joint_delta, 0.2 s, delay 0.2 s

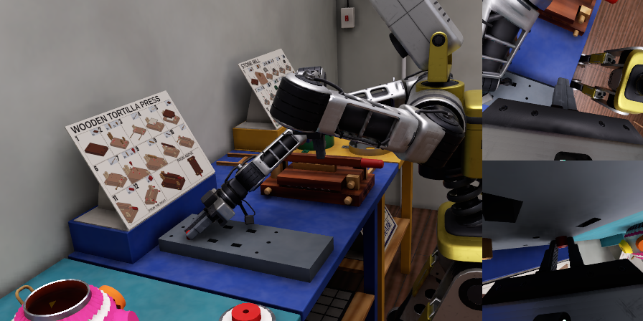R joints 82 -14 -118 44 51 -20 -117, 629 179 53, 66 49 -57, -60 80 0, 20. L joints 119 40 -99 127 116 -65 -7, 309 43 234, 0 -35 -94, -100 0 0, 0. Torso joints 419. Base. Camera 41 1215 643, 36 -87 -33, -93 -35 -9

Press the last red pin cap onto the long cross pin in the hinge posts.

R532514507537530482489480 L479452484498462526531500 B500500500
